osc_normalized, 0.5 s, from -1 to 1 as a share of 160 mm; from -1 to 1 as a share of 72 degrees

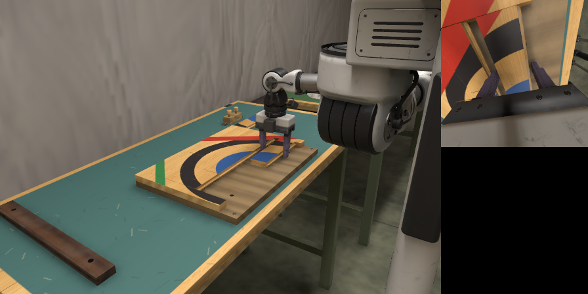R 576 -363 33, 0 0 -100, -100 0 0, 68. Base. Camera 92 566 488, 55 -74 -39, -81 -59 -3

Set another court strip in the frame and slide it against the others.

[-0.015, -0.002, 0.040, 0.001, -0.106, -0.001, -0.23, 0.000, 0.000, 0.000]
